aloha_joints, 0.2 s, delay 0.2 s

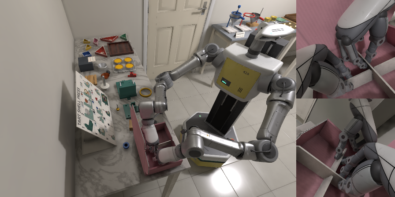R joints 64 26 -37 74 69 -71 -25, 791 -53 847, 12 1 -99, 39 92 5, 0, tips 17 43 134, 26 58 135, 7 59 135, -11 47 60. L joints 64 29 -49 80 58 -60 34, 789 14 839, -6 -27 -96, -90 43 -6, 0, tips 17 -44 134, 25 -59 135, 6 -59 135, -11 -47 60. Torso joints 585. Base. Camera 1099 242 1680, -46 -51 -73, -76 65 3
[1.115, 0.513, -0.853, 1.398, 1.019, -1.046, 0.600, 0.00, 0.017, -0.044, 0.134, 0.025, -0.059, 0.135, 0.006, -0.059, 0.135, -0.011, -0.047, 0.060, 1.117, 0.462, -0.644, 1.287, 1.210, -1.242, -0.429, 0.00, 0.017, 0.043, 0.134, 0.026, 0.058, 0.135, 0.007, 0.059, 0.135, -0.011, 0.047, 0.060, 0.585, 0.000, 0.000, 0.000]

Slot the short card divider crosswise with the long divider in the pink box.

[1.116, 0.513, -0.853, 1.398, 1.019, -1.046, 0.600, 0.00, 0.014, -0.053, 0.131, 0.024, -0.055, 0.134, 0.007, -0.056, 0.133, -0.011, -0.046, 0.060, 1.108, 0.460, -0.646, 1.285, 1.204, -1.233, -0.434, 0.00, 0.016, 0.053, 0.131, 0.024, 0.053, 0.133, 0.006, 0.054, 0.133, -0.011, 0.046, 0.060, 0.585, 0.000, 0.000, 0.000]
